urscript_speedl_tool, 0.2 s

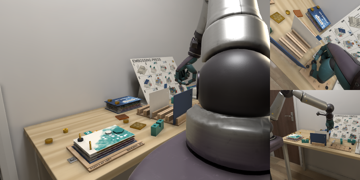R 246 155 809, 21 97 -12, -83 24 51, 4, tips 17 32 107, 18 59 108, 6 44 68, -10 41 61, -22 40 55. Base. Camera 298, -1 21 98, 100 3 0

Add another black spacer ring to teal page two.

speedl(in_tool([0.220, 0.049, -0.049, 0.09, -0.07, -0.34]), a=5)
rq_move(250)
set_thumb([0.000, 0.000, 0.000])
set_index([0.000, 0.000, 0.000])
set_middle([0.000, 0.000, 0.000])
set_ring([0.000, 0.000, 0.000])
set_little([0.000, 0.000, 0.000])
set_base([0.000, 0.000, 0.00])
